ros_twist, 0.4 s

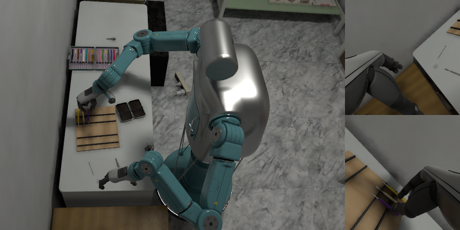R 603 -80 246, 0 0 -100, 99 10 0, 5, tips 15 33 125, 16 61 126, 6 44 74. L 465 322 334, 0 0 -100, -100 0 0, 96, tips 15 12 123, 21 -106 124, 4 -106 125. Base. Camera 471 874 1598, -15 -56 -82, -99 9 13

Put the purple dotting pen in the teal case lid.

right_twist: {linear: {x: -0.007, y: 0.013, z: -0.071}, angular: {x: 0.36, y: 0.04, z: -0.02}}
right_gripper: {position: 0.005}
right_thumb: {thumb_x: 0.000, thumb_y: 0.000, thumb_z: 0.000}
right_index: {index_x: 0.000, index_y: 0.000, index_z: 0.000}
right_middle: {middle_x: 0.000, middle_y: 0.000, middle_z: 0.000}
left_twist: {linear: {x: 0.000, y: 0.000, z: 0.000}, angular: {x: 0.00, y: 0.00, z: 0.00}}
left_gripper: {position: 0.096}
left_thumb: {thumb_x: 0.000, thumb_y: 0.000, thumb_z: 0.000}
left_index: {index_x: 0.000, index_y: 0.000, index_z: 0.000}
left_middle: {middle_x: 0.000, middle_y: 0.000, middle_z: 0.000}
cmd_vel: {linear: {x: 0.000, y: 0.000}, angular: {z: 0.000}}
